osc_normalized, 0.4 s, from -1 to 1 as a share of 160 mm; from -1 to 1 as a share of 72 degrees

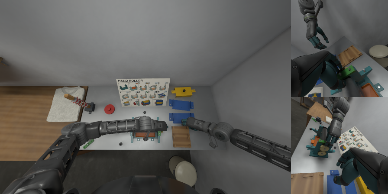R 276 -293 1005, 0 1 -100, 54 84 1, 33, tips 15 23 124, 24 70 125, 6 71 125, -10 41 66. L 260 -107 957, 1 -2 -100, 0 100 -2, 37, tips 15 -19 124, 23 -72 126, 6 -71 125, -10 -40 65. Base. Head 0 69. Camera 216 0 1722, 36 0 -93, 0 -100 0

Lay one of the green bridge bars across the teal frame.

[0.000, 0.000, 0.000, 0.000, 0.000, 0.000, 0.32, 0.000, 0.000, 0.000, 0.000, 0.000, 0.000, 0.000, 0.000, 0.000, 0.000, 0.000, 0.000, 0.001, -0.001, 0.083, 0.000, 0.000, 0.000, 0.27, 0.003, -0.017, -0.001, 0.000, 0.008, 0.000, 0.000, 0.009, -0.001, 0.000, -0.001, 0.006, 0.000, 0.000, 0.000, 0.000, 0.000]
